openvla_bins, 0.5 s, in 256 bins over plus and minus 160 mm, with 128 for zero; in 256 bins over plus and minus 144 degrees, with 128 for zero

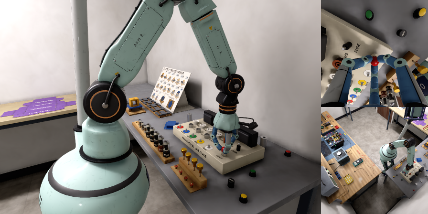R 245 157 734, 5 94 33, -92 17 -36, 15, tips 0 -14 146, 13 8 146, -14 8 146. Base. Camera 493, -5 -94 -33

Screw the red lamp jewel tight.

128 128 129 126 87 114 44 128 117 132 140 132 132 115 135 134 128 128 128
